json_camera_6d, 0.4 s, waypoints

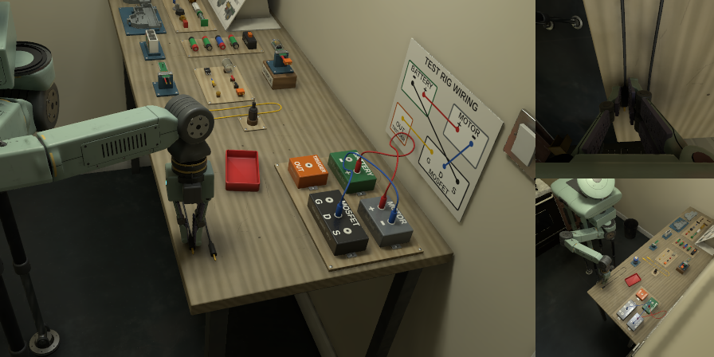R -150 106 1091, -6 85 53, 97 -7 23, 10. Base. Camera 811, 9 -76 -64
{"arm": {"position": [-0.150, 0.106, 1.091], "rotation": [-0.231, -0.525, 0.819, 0.971, -0.074, 0.226], "gripper": 0.010}, "base": [0.000, 0.000, 0.000]}

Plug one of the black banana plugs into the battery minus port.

{"arm": {"position": [-0.134, 0.047, 1.054], "rotation": [-0.165, -0.477, 0.863, 0.985, -0.129, 0.117], "gripper": 0.000}, "base": [0.000, 0.000, 0.000]}
